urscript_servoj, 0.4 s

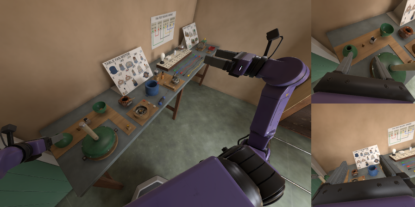R joints -3 47 -117 133 68 85 -27, 405 -415 1244, 93 35 -7, 35 -93 -7, 94. L joints 145 98 33 132 43 63 15, 502 330 958, 68 -13 -72, -20 -98 -1, 60. Torso joints 718. Base. Camera 121 -32 1431, 60 -27 -75, -41 -91 0
servoj([-0.0532, 0.8158, -2.0432, 2.3145, 1.1878, 1.4917, -0.4676]) # right
rq_move(0) # right
servoj([2.5325, 1.7187, 0.5673, 2.3033, 0.7582, 1.1025, 0.2697]) # left
rq_move(91) # left
set_torso([0.718])
set_base([0.000, 0.000, 0.0000])

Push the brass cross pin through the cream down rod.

servoj([-0.0536, 0.8151, -2.0445, 2.3138, 1.1870, 1.4902, -0.4679]) # right
servoj([2.5316, 1.6501, 0.3801, 2.1654, 0.5479, 0.8946, 0.6242]) # left
